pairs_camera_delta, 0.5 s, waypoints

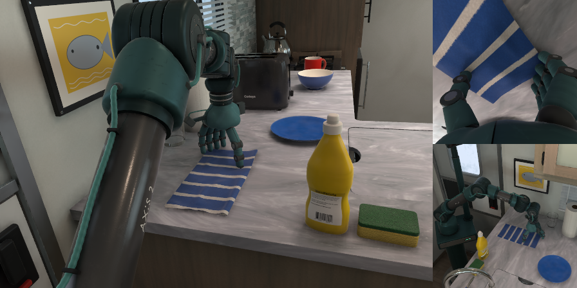R 24 23 915, 7 90 44, -52 -34 78, 113, tips 0 -70 143, 35 61 147, 12 61 147, -12 61 147, -35 62 147. Camera 1331, -8 -91 -41

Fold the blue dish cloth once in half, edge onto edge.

position x=-2 y=+1 z=+5 rotation rx=+0.2 ry=-0.2 rz=+0.1 grip=+9 thumb thumb_x=+0 thumb_y=+0 thumb_z=+1 index index_x=+0 index_y=+6 index_z=+0 middle middle_x=+0 middle_y=+12 middle_z=-1 ring ring_x=+0 ring_y=+6 ring_z=+0 little little_x=+0 little_y=+6 little_z=+0
